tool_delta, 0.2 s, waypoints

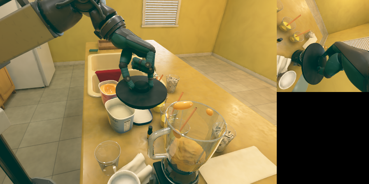R 13 195 351, 10 89 -45, 98 0 22, 16, tips 14 23 122, 16 75 123, 7 33 73, -8 29 66, -17 31 58. Camera 1480, 2 54 84, 100 -3 0

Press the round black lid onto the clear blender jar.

R468544515498500497485t501508499i501492499m500500501r500500499l501500501
